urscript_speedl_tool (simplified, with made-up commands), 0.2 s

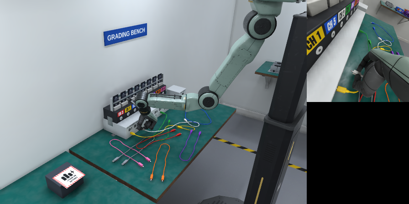R -52 820 1260, -32 95 -6, 69 27 67, 1, tips 22 40 128, 25 66 131, 8 54 75, -13 52 67. Base. Camera 860, 1 45 90, 100 -2 0

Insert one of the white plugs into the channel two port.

speedl(in_tool([0.000, 0.000, 0.000, 0.00, 0.00, 0.00]), a=5)
rq_move(255)
set_thumb([0.000, 0.000, 0.000])
set_index([0.000, 0.000, 0.000])
set_middle([0.000, 0.000, 0.000])
set_ring([0.000, 0.000, 0.000])
set_base([0.000, 0.000, 0.00])
